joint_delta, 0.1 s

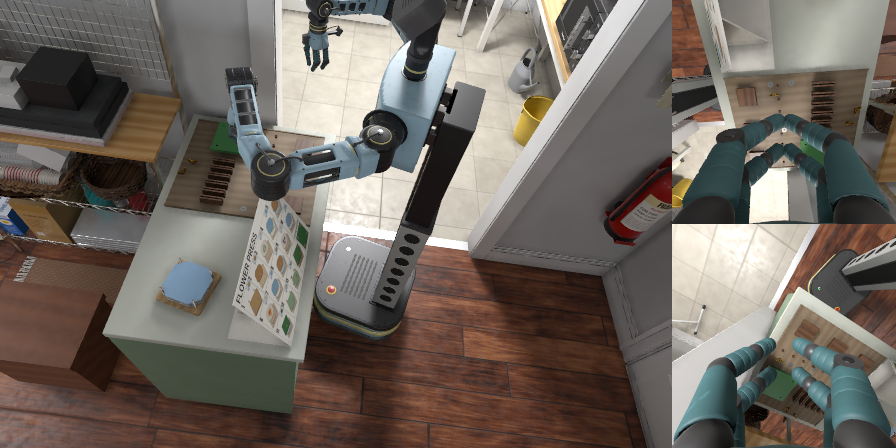R joints 76 64 -69 118 -91 101 97, 420 -251 1147, 0 0 -100, -71 70 0, 16, tips 19 -16 131, 19 16 131, -19 16 131, -19 -16 131. L joints 91 50 -84 105 -88 96 66, 467 196 1154, 0 0 -100, 98 18 0, 0, tips 18 7 131, 19 -6 131, -19 -7 130, -19 7 131. Torso joints 849. Base. Camera -32 1022 2142, 12 -55 -83, -93 -35 9

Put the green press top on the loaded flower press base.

R500501500501500500500499t500499500i500500500m500500500r500500500 L500500500501500500501501t500499499i500503498m500503498r500497499 B501498507
